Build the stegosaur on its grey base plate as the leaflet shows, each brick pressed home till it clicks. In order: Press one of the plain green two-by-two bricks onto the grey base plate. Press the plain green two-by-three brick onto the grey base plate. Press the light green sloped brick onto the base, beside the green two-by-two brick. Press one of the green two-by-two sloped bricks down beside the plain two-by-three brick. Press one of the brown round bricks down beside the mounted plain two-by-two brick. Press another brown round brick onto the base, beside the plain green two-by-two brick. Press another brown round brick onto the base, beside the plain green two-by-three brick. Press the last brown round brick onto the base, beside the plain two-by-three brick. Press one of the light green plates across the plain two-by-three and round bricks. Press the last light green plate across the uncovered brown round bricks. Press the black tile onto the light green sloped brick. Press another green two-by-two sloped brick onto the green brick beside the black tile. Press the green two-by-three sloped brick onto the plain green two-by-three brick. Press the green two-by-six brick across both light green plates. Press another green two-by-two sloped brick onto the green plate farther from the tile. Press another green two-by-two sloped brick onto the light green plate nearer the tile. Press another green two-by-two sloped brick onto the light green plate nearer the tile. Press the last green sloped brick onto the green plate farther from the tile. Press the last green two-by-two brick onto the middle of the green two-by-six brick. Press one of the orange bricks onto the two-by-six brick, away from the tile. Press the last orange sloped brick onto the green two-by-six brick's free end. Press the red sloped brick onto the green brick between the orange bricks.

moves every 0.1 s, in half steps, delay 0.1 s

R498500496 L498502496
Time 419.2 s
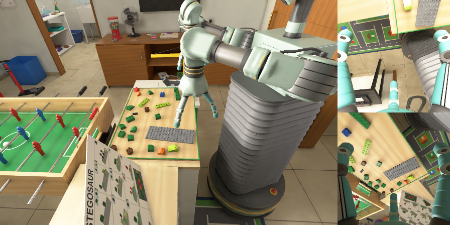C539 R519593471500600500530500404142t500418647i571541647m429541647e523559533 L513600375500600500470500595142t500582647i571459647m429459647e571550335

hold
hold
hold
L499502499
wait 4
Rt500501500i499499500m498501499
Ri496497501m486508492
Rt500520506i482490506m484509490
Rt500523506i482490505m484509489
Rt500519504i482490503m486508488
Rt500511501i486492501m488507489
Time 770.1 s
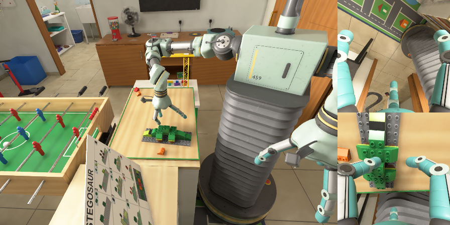C539 R480650431500600500557500582104t500466646i529517647m402557626e475578496 L564591305500600500416500555142t500582647i571459647m429459647e631542312

R445514616500478500500
R444514618500478500500
R444514620500478500500e558392563
R443514622500478500500e557408554
R443514622499478501500e555424547
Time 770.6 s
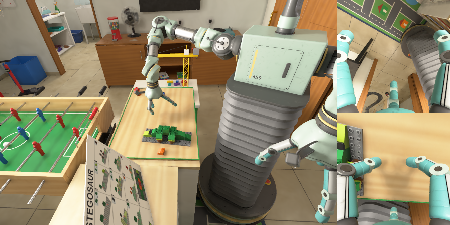C539 R470653454501600500544499590104t500466646i529517647m402557626e483560508 L564591305500600500416500554142t500582647i571459647m429459647e631542311

R443514622499476501500e549438538
R443514622501476501500
R443514622501476501500
R443516622501478501500
R443514622501478501500
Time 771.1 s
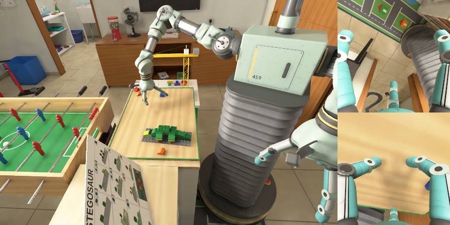C539 R457656484500600500526500597104t500466646i529517647m402557626e491549515 L564591305500600500416500555142t500582647i571459647m429459647e631542311

R444514620500476500500
R444514620500476500500
R444514618500476500500e515528525
R447514612501478501500
R455512598501480501500
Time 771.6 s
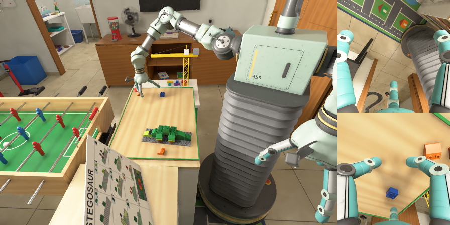C539 R446659508501600499511501599104t500466646i529517647m402557626e493551518 L564591305500600500416500555142t500582647i571459647m429459647e631542311

R463510580501484501500
R471508563501486501500
R476506549501488501500
R485504530
R492500514
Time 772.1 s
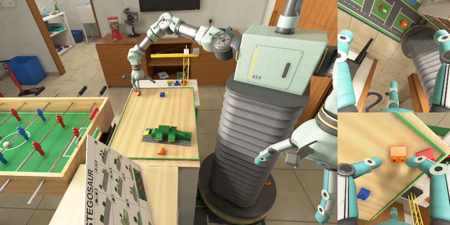C539 R438661525500600500500500600104t500466646i529517647m402557626e492559519 L564591305500600500416500555142t500582647i571459647m429459647e631542311

hold
hold
hold
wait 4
R501510496
R503520494501502499500
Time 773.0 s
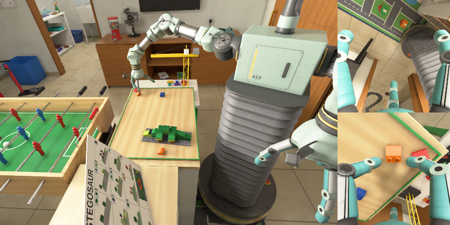C539 R438661525500600500499500600104t500466646i529517647m402557626e492559519 L564591305500600500416500554142t500582647i571459647m429459647e631542311

R503530494
R501534496
R500532497
R500526497
hold
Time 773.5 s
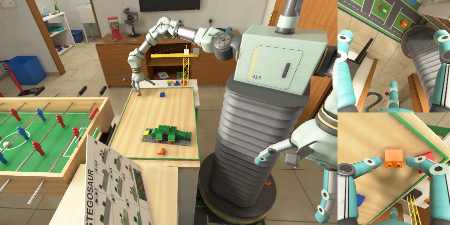C539 R438668525500600500500500600104t500466646i529517647m402557626e489563517 L564591305500600500416500555142t500582647i571459647m429459647e631542311

R501506499500500500500
hold
R501500496
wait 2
Rt500509500i492496500
hold
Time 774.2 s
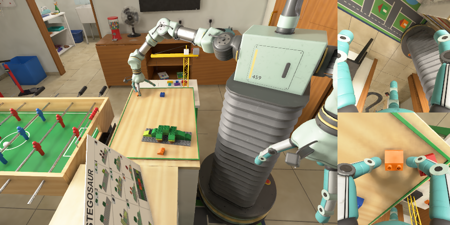C539 R438669525500600500500500600104t500466646i529517647m402557626e489564517 L564591305500600500416500555142t500582647i571459647m429459647e631542311

hold
hold
Rt500503500i498497500
Rt500506499i497496499
Rt500508498i496495499
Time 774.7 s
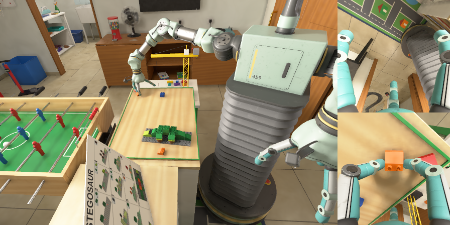C539 R438669525500600500500500600094t500474647i522514647m402557626e489564517 L564591305500600500416500555142t500582647i571459647m429459647e631542311

Ri495494498
Ri494493497
Rt500505498i493491496
hold
hold
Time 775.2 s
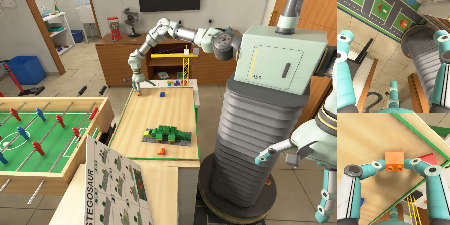C539 R438669525500600500500500600092t500477647i522514647m402557626e489564517 L564591305500600500416500555142t500582647i571459647m429459647e631542311

R500488494
R500476494
R500462497
R501454499
R501458496
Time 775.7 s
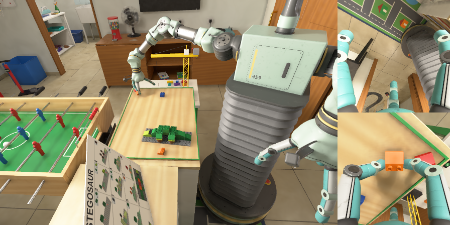C539 R438664525500600500500500600092t500476647i522513647m402557626e491560518 L564591305500600500416500555142t500582647i571459647m429459647e631542311

R500466497
R500480494
hold
hold
hold
